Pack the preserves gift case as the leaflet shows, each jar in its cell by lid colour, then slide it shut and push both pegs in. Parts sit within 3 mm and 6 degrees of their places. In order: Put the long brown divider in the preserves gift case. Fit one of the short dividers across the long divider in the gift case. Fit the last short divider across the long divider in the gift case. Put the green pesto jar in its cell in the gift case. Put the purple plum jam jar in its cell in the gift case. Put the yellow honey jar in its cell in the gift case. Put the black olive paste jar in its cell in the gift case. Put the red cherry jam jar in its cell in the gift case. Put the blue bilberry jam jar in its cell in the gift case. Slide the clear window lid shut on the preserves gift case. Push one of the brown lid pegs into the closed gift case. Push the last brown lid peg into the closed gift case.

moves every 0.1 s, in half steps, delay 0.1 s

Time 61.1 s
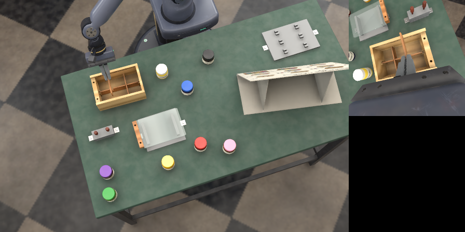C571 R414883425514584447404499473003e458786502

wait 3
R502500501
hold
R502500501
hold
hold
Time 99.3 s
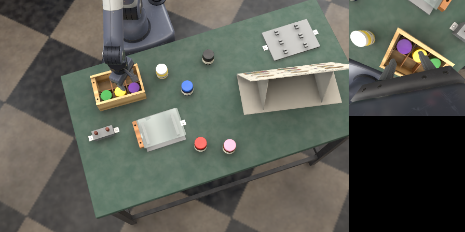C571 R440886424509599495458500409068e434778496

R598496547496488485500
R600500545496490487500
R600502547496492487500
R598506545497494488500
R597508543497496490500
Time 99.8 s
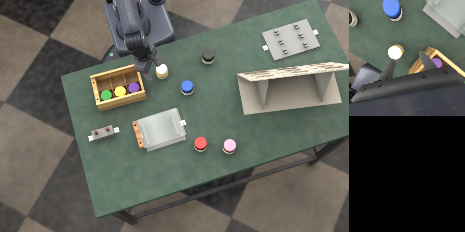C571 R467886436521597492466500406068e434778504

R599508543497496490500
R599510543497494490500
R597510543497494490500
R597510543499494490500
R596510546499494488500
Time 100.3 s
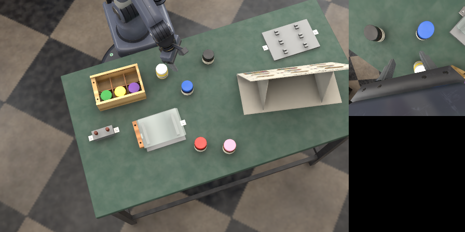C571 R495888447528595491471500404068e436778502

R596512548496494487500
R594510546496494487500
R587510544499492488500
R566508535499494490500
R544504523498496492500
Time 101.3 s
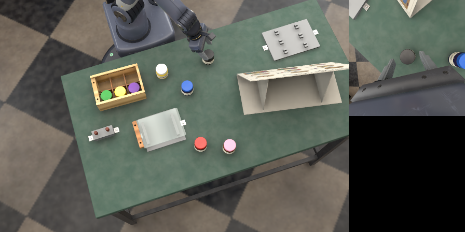C571 R521891460540591490477499403068e446779497

R494534502
R496540501
R498534501
R498524501
R498514501
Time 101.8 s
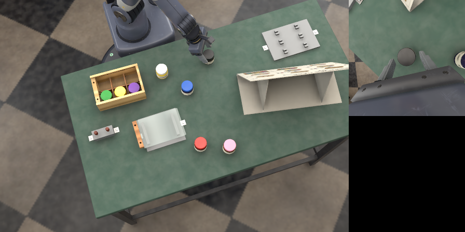C571 R521900460540591490477499403068e452780493

hold
hold
R498498501500500500469
hold
hold
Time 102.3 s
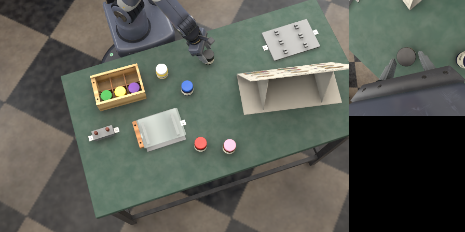C571 R521901460540591490477499403054e453780493

hold
hold
hold
R498496501
R498482499
R499468498
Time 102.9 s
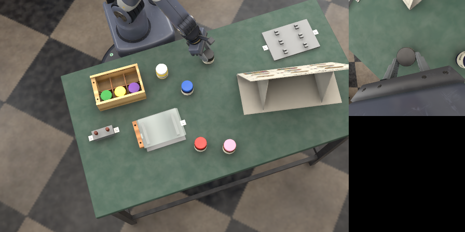C571 R521899460540591490477499403048e451780493

R500464500
R498468501
R498480501
hold
hold
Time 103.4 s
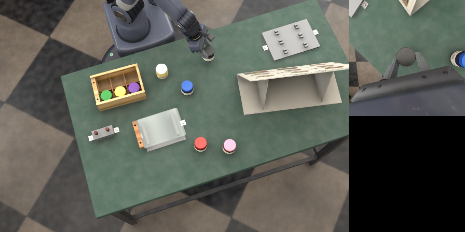C571 R521893460540591490477499403048e447779496

hold
R477494492500506500500
R452486484500512500500
R425476475499522498500
R408470468500528500500
R400464462500530500500
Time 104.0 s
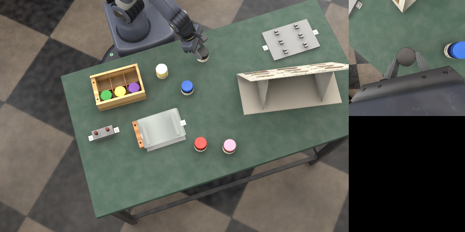C571 R509890456539591485465500406048e435778503

R401464459501530502500
R400462455501532502500
R402460453498532501500
R403458450498532501500
R404458448501534502500
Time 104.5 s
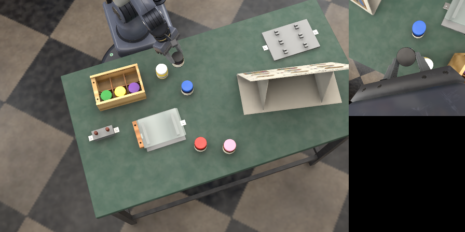C571 R482879445534591475441500420048e424780522

R404462448501536502500
R399468451499536502500
R393482459499536502500
R391494466501536502500
R389506473500536500500
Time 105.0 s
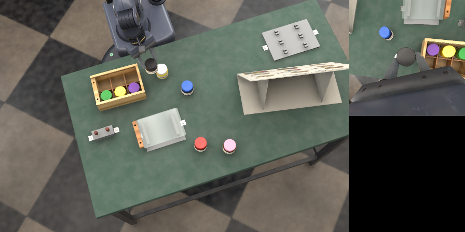C571 R454872434524591466418500443048e432782530

R386514480500534500500
R391524489501530502500
R398528493501528502500
R420526495501522502500
R448518498501514502500
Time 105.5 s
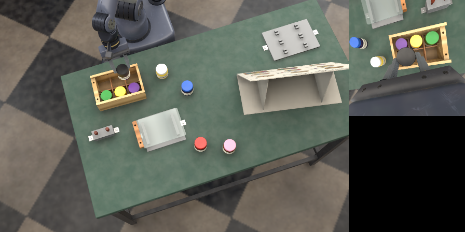C571 R426877431514591461405500468048e441780522

R475510499
R492502500
hold
hold
R500518500
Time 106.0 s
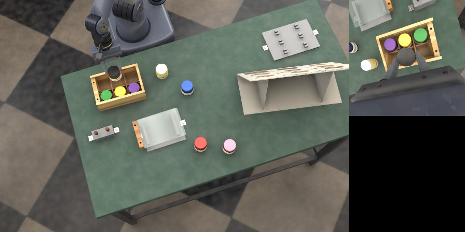C571 R421879431511591460404500472048e441780520

R500540500498502501500
R499552498
R500556500500500500500
R500556500
R500552500
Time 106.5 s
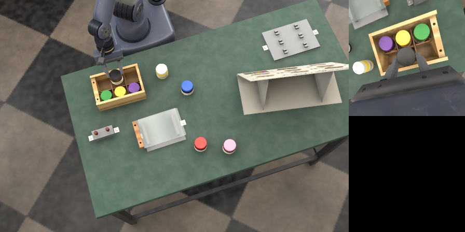C571 R421891431511591460404499472048e436778509

R498538501
R498524501
R498510501
hold
hold
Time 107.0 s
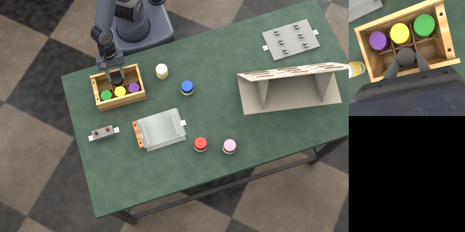C571 R421899431511591460404499473048e433778502

R500500500
R502504499500500500514
R502502501500500500503
R501498502
R498484501
R498468499
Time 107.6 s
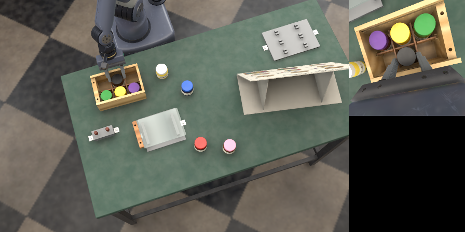C571 R421899431511591460404499472051e434778503

R499456498
R503452497
R521458479505492503500
R542470457510482507517
R560482440515476510500
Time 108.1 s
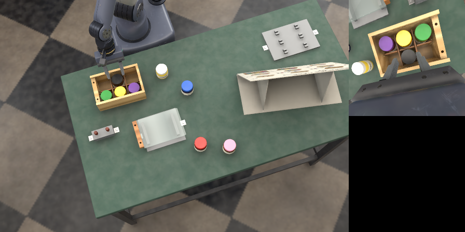C571 R424887428511592462405498468051e436778510

R568488431515472510500
R573490428515470510500
R576492429515470510500
R576494429515470508500
R578494428515470508500
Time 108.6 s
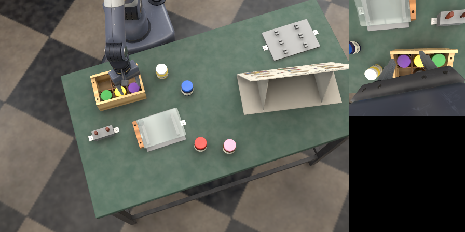C571 R443884409509598480417496444068e435779488

R578496430514470506500
R579498432512468505500
R579500432509468504500
R579502434509468504500
R582504436507468504500
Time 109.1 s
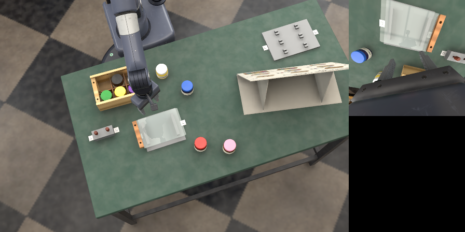C571 R464884390506600494437499422068e444787464

R582506437505468503500
R585508439505468503500
R585512441503468503500
R590514442501466502500
R591516445498466501500
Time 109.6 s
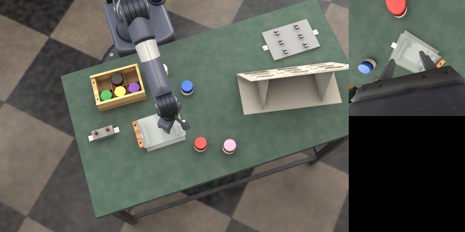C571 R487886372503600501464502407068e458803445

R586518451498468501500
R579518455496470501500
R561514466496478501500
R538508481498486501500
R518502491
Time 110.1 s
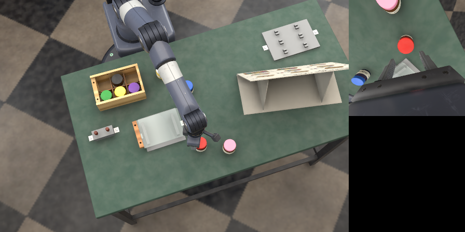C571 R507891360501600500489500401068e470821435

hold
hold
hold
hold
R498498501
R499508502
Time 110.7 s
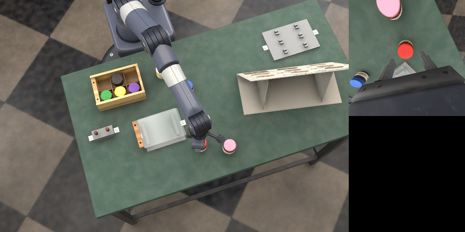C571 R509891359501600500490500400068e470822434

R499524504
R499536504
R499538504
R499530502
R499516502
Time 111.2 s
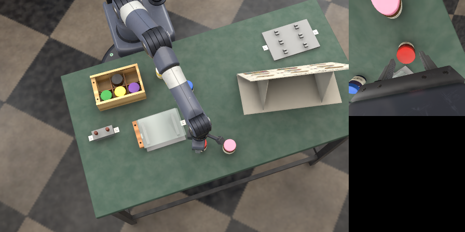C571 R509900360501600500490500400068e471823434

R498506501
R498500501
hold
R499498502498500501469
hold
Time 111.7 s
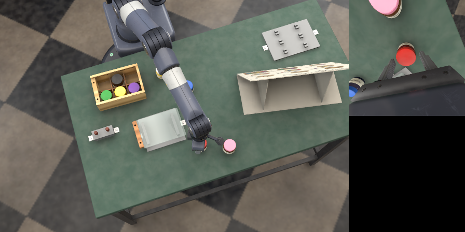C571 R509901360501600499490499400064e471823434

hold
hold
hold
hold
R498494501
R498482501
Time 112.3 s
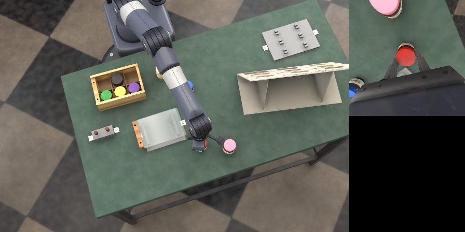C571 R509901360500600499490499400047e471823434

R498466501
R498460501
R498466501
R496480501
hold
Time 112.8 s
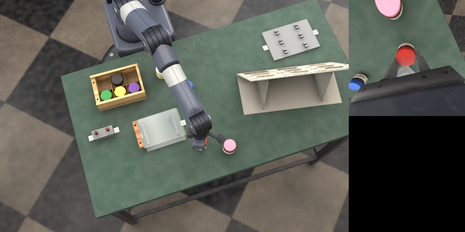C571 R509893360500600499490499400047e470821435

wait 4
R499496502
hold
hold
R497498503
hold
R497494503500498500500
R486484510500494500500
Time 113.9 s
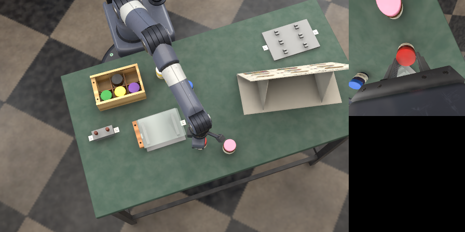C571 R509893360500600499491499400047e470820435

R473472522499488498500
R452456536499482498500
R439444548502476499500
R431442557502472501500
R428450562501470502500
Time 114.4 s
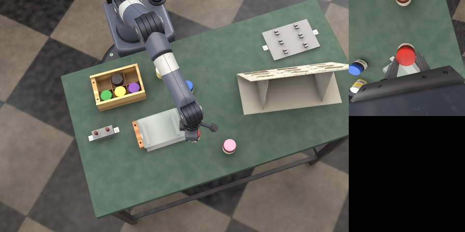C571 R499883369501600499507499400047e461804446

R427456564500468500500
R425462567500466500500
R424470569502464499500
R424478571502464501500
R425486573501466502500
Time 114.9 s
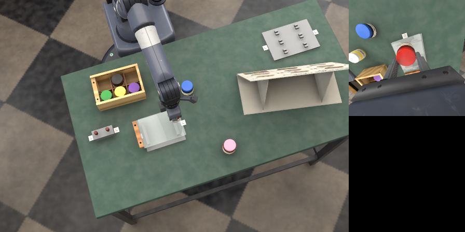C571 R479874387501600499537499407047e449788464

R424492575500466500500
R425498575502468499500
R423502574502468501500
R425504573501468502500
R425506575500468500500
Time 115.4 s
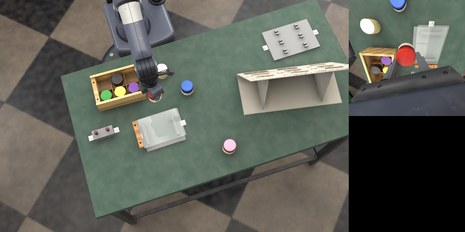C571 R460873407501600499564499423047e439780485

R427510574500470500500
R427514574500470500500
R433516571502472501500
R437516565502474501500
R453512548500480500500
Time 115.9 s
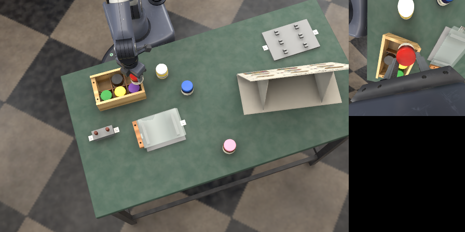C571 R441877427501600499583499444047e434778503

R469508531500486500500
R485504514
R495502504
R498500501
hold
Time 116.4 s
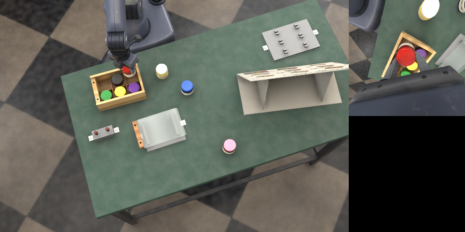C571 R436879433501600499587499452047e434778507

hold
hold
hold
R501500498
hold
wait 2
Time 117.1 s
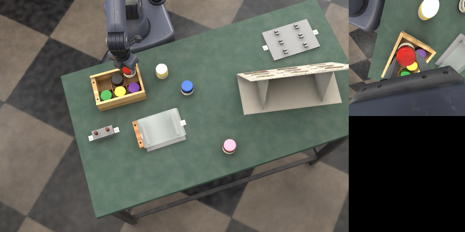C571 R436879433501600499587499451047e434778506

R498516501
R499538502
R501552502
R500556500
R500554500
R500550500
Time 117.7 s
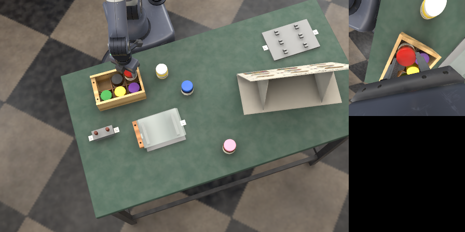C571 R436891433501600499587499451047e434778497

R500536500
R498524501
R498512501
hold
hold
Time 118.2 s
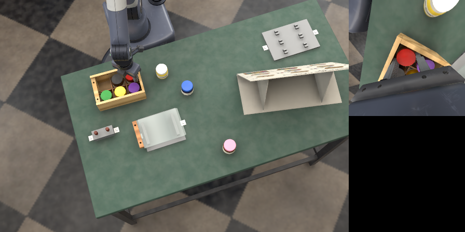C571 R436899433501600499587499451047e434779491

hold
R500500500
R500502500500500500514
R500502500500500500504
R500498500
R500484500
